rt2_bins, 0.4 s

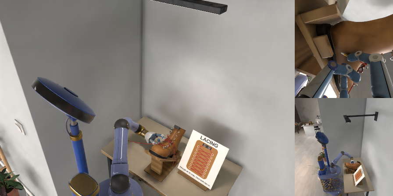R 509 18 925, -4 -100 -5, 0 -5 100, 26, tips 0 28 100, 16 9 133, -15 9 133. Base. Camera -517 -618 2174, 65 50 -57, 62 -79 2

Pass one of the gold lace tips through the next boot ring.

0 128 126 127 128 128 128 209 128 127 126 128 128 128 128 128 128 128 128 128
